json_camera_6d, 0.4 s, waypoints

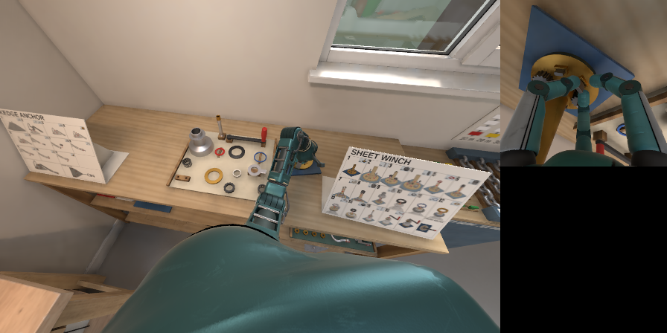R 236 -20 799, 8 42 91, -99 13 2, 16, tips 0 -15 152, 16 9 152, -13 7 151. Base. Camera 704, 0 -56 -83
{"arm": {"position": [0.236, -0.020, 0.799], "rotation": [0.111, 0.899, -0.424, -0.991, 0.134, 0.025], "gripper": 0.016, "thumb": [0.000, -0.015, 0.152], "index": [0.016, 0.009, 0.152], "middle": [-0.013, 0.007, 0.151]}, "base": [0.000, 0.000, 0.000]}

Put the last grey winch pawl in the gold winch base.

{"arm": {"position": [0.235, -0.021, 0.803], "rotation": [0.111, 0.899, -0.424, -0.991, 0.134, 0.025], "gripper": 0.001, "thumb": [0.000, -0.008, 0.149], "index": [0.016, 0.009, 0.152], "middle": [-0.004, 0.002, 0.147]}, "base": [0.000, 0.000, 0.000]}
